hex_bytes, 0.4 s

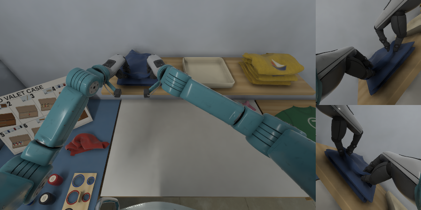R -29 378 500, -19 83 53, -29 -56 77, 4, tips 17 33 125, 22 52 126, 5 52 127. L -132 378 500, 19 83 53, -28 56 -78, 2, tips 15 -34 125, 22 -51 126, 3 -52 125. Base. Head 0 50. Camera 772, 0 76 65, 100 0 0

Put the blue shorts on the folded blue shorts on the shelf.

8357CD7C28277FC803FFF80080080080080080080080080080C83F7B97EA801820FFF800800800800800800800800800800800800800800
